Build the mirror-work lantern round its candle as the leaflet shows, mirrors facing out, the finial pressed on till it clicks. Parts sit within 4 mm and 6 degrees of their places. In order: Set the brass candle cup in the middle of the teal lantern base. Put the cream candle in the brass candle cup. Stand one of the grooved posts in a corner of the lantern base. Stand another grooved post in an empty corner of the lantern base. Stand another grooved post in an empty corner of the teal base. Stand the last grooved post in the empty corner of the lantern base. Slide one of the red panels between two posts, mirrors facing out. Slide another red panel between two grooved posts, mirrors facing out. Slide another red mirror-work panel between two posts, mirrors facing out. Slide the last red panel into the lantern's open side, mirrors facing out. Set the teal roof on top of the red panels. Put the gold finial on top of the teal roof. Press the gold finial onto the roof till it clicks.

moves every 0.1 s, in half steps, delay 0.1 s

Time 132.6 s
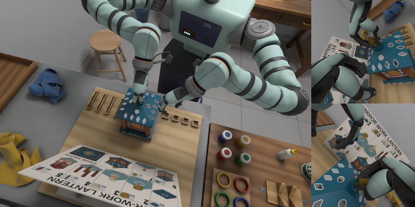C560 R493629328500600500473500404006t513530603i518543602m501554605e448590406 L518626318500600500595500533035t512484604i518437606m503437605e610605316

R497510503i499487493m503482492
hold
Rt500526485i500486493m502481493
Rt501527483i500485491m502488496
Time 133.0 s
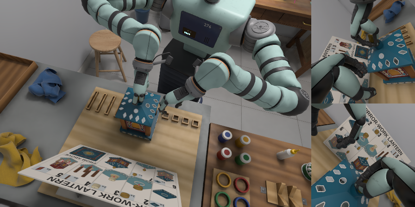C560 R493630328500600500473500404000t518539600i516542602m502548602e448591406 L518626318500600500595500533035t512484604i518437606m503437605e610605316

Rt500524485i500482490m502489496
R497504508i500481489
R498496507m502489496
R497490506t498521487i499482490
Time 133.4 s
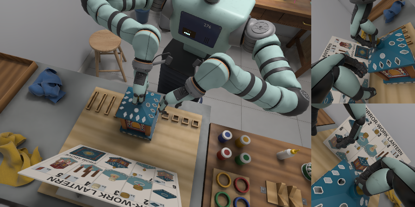C560 R493630328500600500473500404000t522541599i517543603m502547603e448590406 L518626318500600500595500533035t512484604i518437606m503437605e610605316

R499490504t496510495i500491495m501496498
Rt493490503i501506501m500507501
Rt491479505i501515502m500512502
Rt490478505i501514502m500513502
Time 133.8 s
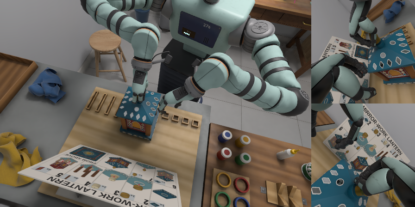C560 R492629328500600500473500404000t520537601i517547604m503550604e448590406 L518626318500600500595500533035t512484604i518437606m503437605e610605316

Rt492480503i500510501m501509501
R500498503t497492500m501503500
Rt500499500
Rt501503500m500499500
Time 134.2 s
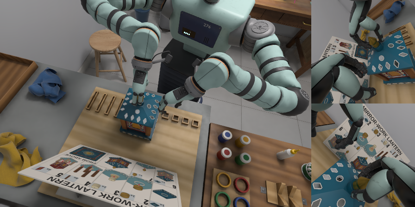C560 R492629328500600500473500404030t511517605i518559605m504560605e448590407 L518626318500600500595500533035t512484604i518437606m503437605e610605316

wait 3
Rt501500500
hold
R500496503
R501490501
R501484501
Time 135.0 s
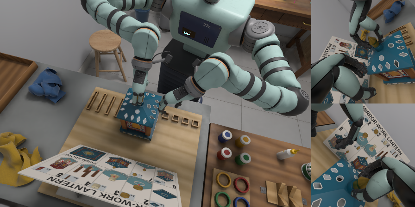C560 R492628328500600500473500404027t513519605i518559605m504559605e448589406 L518626318500600500595500533035t512484604i518437606m503437605e610605316

R500482500
R499480501t500505500i500496500m500496500
R500480503t500506500i500495500m500495500
R501484501t500506500i500495500m500495500
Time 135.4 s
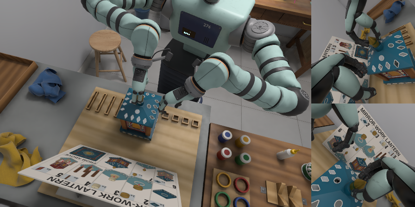C560 R492625328500600500473500404023t513521605i518557605m504557605e449587407 L518626318500600500595500533035t512484604i518437606m503437605e610605316

Rt500506500i500495500m500495500
Rt500505500i500495500m500495500
Rt500501500i500495500m500494500
R500498503t500509497i500495498m500497498
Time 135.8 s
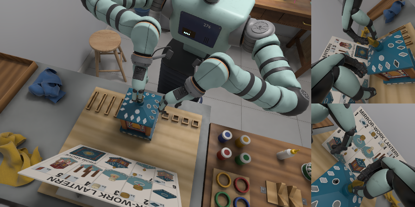C560 R492623328500600500473500404014t513526605i518552606m504552606e449587407 L518626318500600500595500533035t512484604i518437606m503437605e610605316

R500502503i500497499
R500504503t501512497i500496499m500497499
R500506503m500495499
R500508503
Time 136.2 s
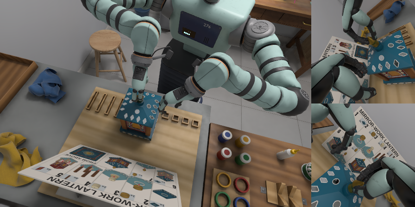C560 R492624328500600500473500404012t513527605i518551606m503553606e449587407 L518626318500600500595500533035t512484604i518437606m503437605e610605316

R499510501
R499512501
R500514503
R499516501
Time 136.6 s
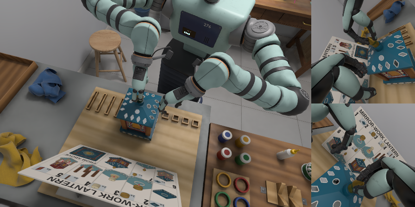C560 R492624328500600500473500404012t513527605i518551606m503553606e449587407 L518626318500600500595500533035t512484604i518437606m503437605e610605316

R499516501
hold
R499516501
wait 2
R499504501
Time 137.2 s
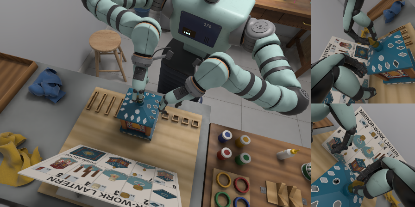C560 R492624328500600499473499404012t513526605i518550605m503553606e449588406 L518626318500600500595500533035t512484604i518437606m503437605e609606316

R499496501t500508498m500496499
R499494501t500502500i500499500m500499500
Rt500499500i500501500m500501500
Rt500499500i500502500m500502500
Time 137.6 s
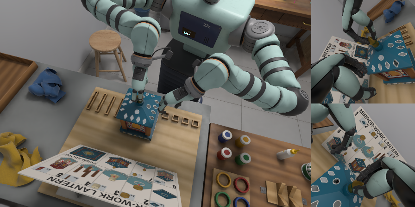C560 R492624328500600500473500404013t513525605i518550606m503552606e449587407 L518626318500600500595500533035t512484604i518437606m503437605e610605316

Rt500498500i500502500m500503500
Rt500498500i500503500m500503500
Rt500495500i500506500m500506500
Rt500494499i500508499m500506499
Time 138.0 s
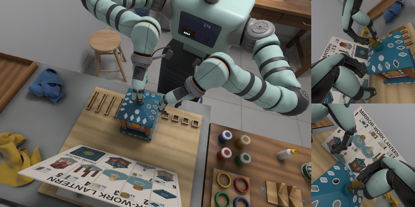C560 R492624328500600500473500404018t513523605i518553606m503556606e449587407 L518626318500600500595500533035t512484604i518437606m503437605e610605316

Ri500506500
Rm501502499
Rt500499500
hold
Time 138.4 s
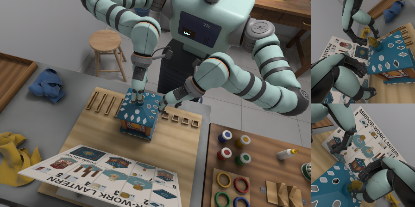C560 R492624328500600500473500404030t513518605i518560606m504561605e449587407 L518626318500600500595500533035t512484604i518437606m503437605e610605316

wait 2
R500484503
R500468506
R497450514
R491440528
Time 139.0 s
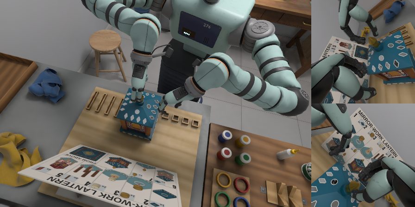C560 R492619329500600500473500404030t513518605i518560606m504561605e449583408 L518626318500600500595500533035t512484604i518437606m503437605e610605316

R479450559
R469466586
R463474594
R465478587
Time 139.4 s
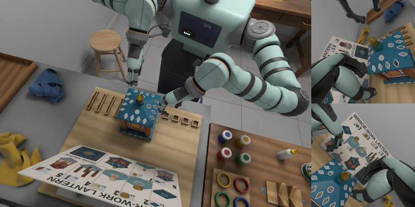C560 R486610342500600499473499404030t513518605i518560606m504561605e442578423 L518626318500600500595500533035t512484604i518437606m503437605e610605316

R475484563
R487490538
R495494518
hold
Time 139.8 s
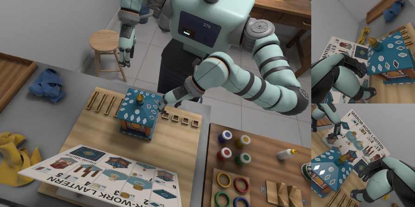C560 R481607354500600500473500404030t513518605i518560606m504561605e439577433 L518626318500600500595500533035t512484604i518437606m503437605e610605316

hold
hold
hold
hold
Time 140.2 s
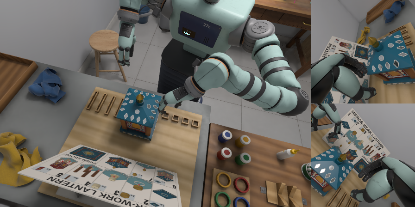C560 R481607355500600500473500404030t513518605i518560606m504561605e439577433 L518626318500600500595500533035t512484604i518437606m503437605e610605316

hold
hold
hold
hold
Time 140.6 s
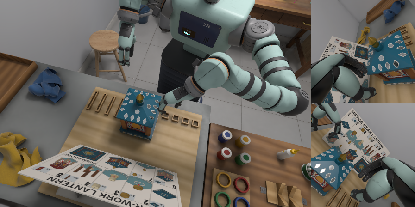C560 R481607355500600500473500404030t513518605i518560606m504561605e439577433 L518626318500600500595500533035t512484604i518437606m503437605e610605316

hold
hold
hold
hold
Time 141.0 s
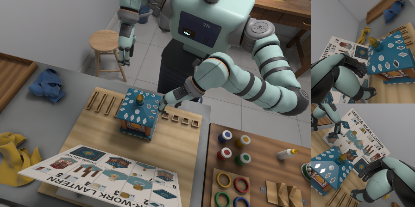C560 R481607355500600500473500404030t513518605i518560606m504561605e439577433 L518626318500600500595500533035t512484604i518437606m503437605e610605316

done
